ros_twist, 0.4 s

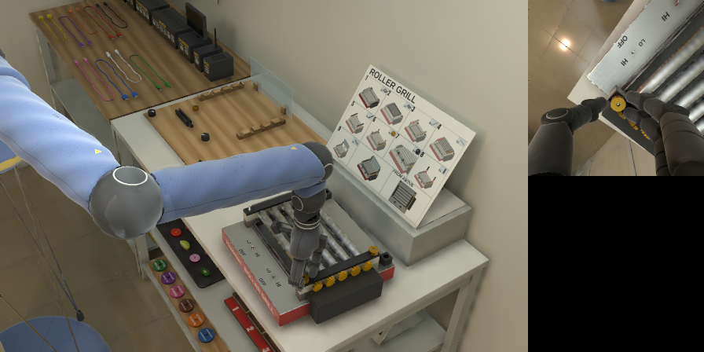R 558 -804 1019, 0 1 -100, 88 47 1, 28, tips 0 -26 177, 15 25 178, -15 24 178. Base. Camera -151 -1535 2160, 48 61 -63, 78 -62 0

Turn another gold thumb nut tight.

twist: {linear: {x: 0.005, y: -0.004, z: 0.000}, angular: {x: -0.02, y: 0.00, z: 1.81}}
gripper: {position: 0.029}
thumb: {thumb_x: 0.000, thumb_y: 0.000, thumb_z: 0.000}
index: {index_x: 0.000, index_y: 0.000, index_z: 0.000}
middle: {middle_x: 0.000, middle_y: 0.000, middle_z: 0.000}
cmd_vel: {linear: {x: 0.000, y: 0.000}, angular: {z: 0.000}}
